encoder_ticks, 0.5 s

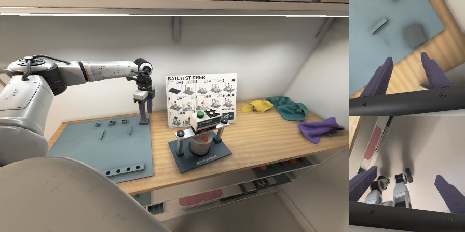R joints 116 62 -85 115 -66 110 -97, 360 -280 1129, 0 0 -100, -43 -90 0, 128. L joints 105 63 -111 85 -86 87 -54, 477 447 946, -5 8 -100, 96 28 -2, 62. Torso joints 380. Base. Head 33 40. Camera 141 46 1359, 64 42 -64, 54 -84 0
3371,2756,1082,3355,1298,3297,942,128,3237,2770,790,3015,1069,3039,1435,62,380,0,0,2048,2423,2503

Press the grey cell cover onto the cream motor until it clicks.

3372,2756,1083,3355,1299,3298,942,128,3201,2794,743,2906,1116,2937,1495,62,380,0,0,2048,2423,2503
